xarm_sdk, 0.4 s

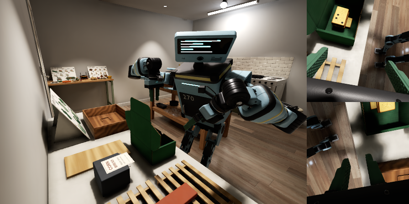R 434 -86 240, 1 5 -100, 99 -12 0, 30. L 506 243 219, -8 -64 -77, -99 12 0, 110. Base. Camera 1026 519 488, -66 -69 -30, -72 69 1
right.set_servo_cartesian([434.3, -86.0, 240.1, -180.0, -2.6, 83.2])
right.set_gripper_position(235)
left.set_servo_cartesian([505.9, 242.8, 218.8, 180.0, -39.8, -96.7])
left.set_gripper_position(850)
base.move(0.0, 0.0, 0.0)

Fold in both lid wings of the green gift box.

right.set_servo_cartesian([468.8, -97.0, 241.4, -180.0, -2.6, 83.3])
left.set_servo_cartesian([548.1, 242.1, 218.9, 180.0, -39.8, -96.7])
left.set_gripper_position(389)
